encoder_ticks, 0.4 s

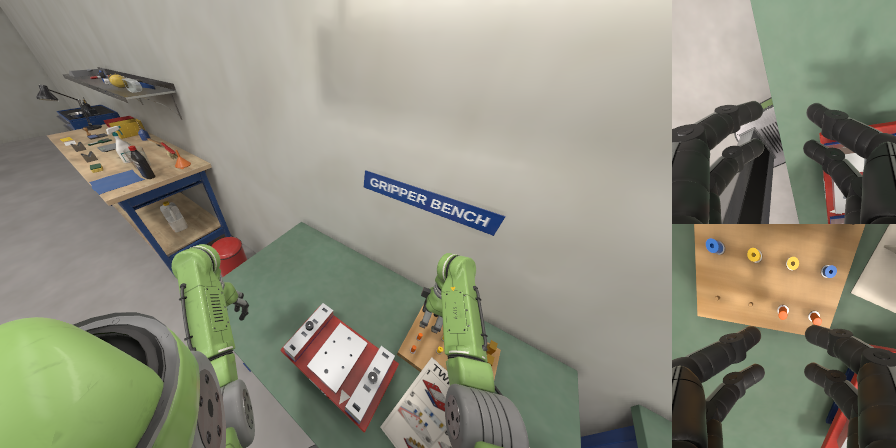R joints -6 7 51 45 134 129 -33, 565 -143 180, 0 1 -100, -99 12 1, 36, tips 19 -26 146, 18 25 147, -18 26 146, -18 -26 146. L joints 45 -36 85 65 119 150 -136, 327 443 243, 0 0 -100, 87 -50 0, 35, tips 18 26 146, 18 -25 146, -18 -26 147, -18 26 147. Torso joints 841. Base. Camera 113 29 898, 72 25 -64, 33 -94 0
1978,2124,2630,2557,3577,3512,1670,36,19,-26,146,18,25,147,-18,26,146,-18,-26,146,2561,1639,3013,2782,3400,3749,497,35,18,26,146,18,-25,146,-18,-26,147,-18,26,147,841,0,0,2048

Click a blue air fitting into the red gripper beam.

2034,2199,2607,2453,3624,3429,1266,35,19,-26,147,18,25,147,-18,25,147,-18,-26,147,2559,1637,3011,2785,3399,3746,500,35,18,26,146,18,-25,146,-18,-26,146,-18,27,147,841,0,0,2048
